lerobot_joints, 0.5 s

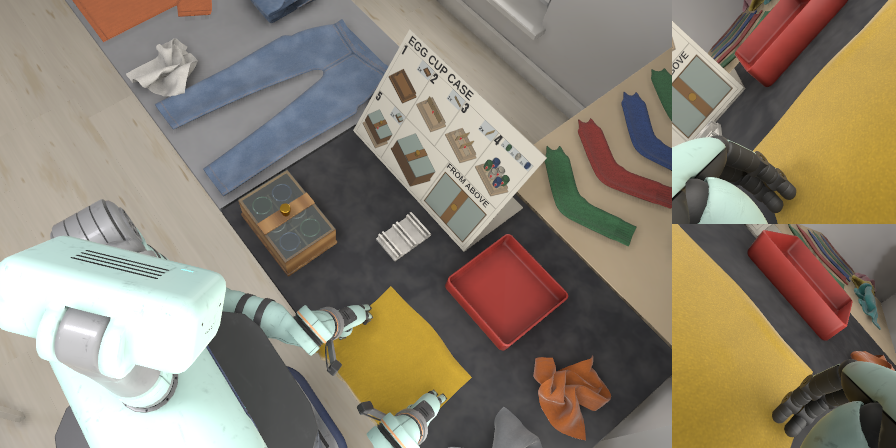R joints 15 48 -58 116 17 -74 93, 352 -190 18, 4 0 -100, 100 5 4, 42, tips 13 12 104, 18 67 105, 4 67 105. L joints 6 9 -50 104 3 -91 85, 341 27 18, 3 0 -100, -100 -5 -3, 42, tips 12 -12 104, 18 -66 105, 3 -67 105. Torso joints 320. Base. Camera 122 -228 1228, 24 36 -90, 82 -57 0
{"right_j1.pos": 15.1, "right_j2.pos": 48.1, "right_j3.pos": -58.0, "right_j4.pos": 115.7, "right_j5.pos": 17.1, "right_j6.pos": -74.0, "right_j7.pos": 92.9, "right_grip.pos": 52, "right_thumb_x.pos": 12.9, "right_thumb_y.pos": 12.2, "right_thumb_z.pos": 104.3, "right_index_x.pos": 17.9, "right_index_y.pos": 66.7, "right_index_z.pos": 105.2, "right_middle_x.pos": 3.6, "right_middle_y.pos": 66.5, "right_middle_z.pos": 105.2, "left_j1.pos": 6.3, "left_j2.pos": 9.0, "left_j3.pos": -50.5, "left_j4.pos": 103.5, "left_j5.pos": 2.5, "left_j6.pos": -91.4, "left_j7.pos": 85.3, "left_grip.pos": 53, "left_thumb_x.pos": 12.5, "left_thumb_y.pos": -11.7, "left_thumb_z.pos": 104.4, "left_index_x.pos": 17.8, "left_index_y.pos": -66.4, "left_index_z.pos": 105.5, "left_middle_x.pos": 3.3, "left_middle_y.pos": -66.9, "left_middle_z.pos": 105.3, "t1.pos": 319.6, "forward.pos": 0.0, "left.pos": 0.0, "turn_left.pos": 0.0}

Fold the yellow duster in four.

{"right_j1.pos": 14.9, "right_j2.pos": 47.7, "right_j3.pos": -58.2, "right_j4.pos": 114.8, "right_j5.pos": 16.4, "right_j6.pos": -73.2, "right_j7.pos": 92.9, "right_grip.pos": 52, "right_thumb_x.pos": 13.0, "right_thumb_y.pos": 11.9, "right_thumb_z.pos": 104.4, "right_index_x.pos": 17.9, "right_index_y.pos": 67.1, "right_index_z.pos": 104.9, "right_middle_x.pos": 3.6, "right_middle_y.pos": 66.0, "right_middle_z.pos": 105.1, "left_j1.pos": 6.3, "left_j2.pos": 9.0, "left_j3.pos": -50.7, "left_j4.pos": 102.9, "left_j5.pos": 2.2, "left_j6.pos": -90.8, "left_j7.pos": 85.4, "left_grip.pos": 52, "left_thumb_x.pos": 12.4, "left_thumb_y.pos": -12.0, "left_thumb_z.pos": 104.4, "left_index_x.pos": 17.8, "left_index_y.pos": -66.9, "left_index_z.pos": 105.5, "left_middle_x.pos": 3.3, "left_middle_y.pos": -66.8, "left_middle_z.pos": 105.3, "t1.pos": 319.6, "forward.pos": 0.0, "left.pos": 0.0, "turn_left.pos": 0.0}
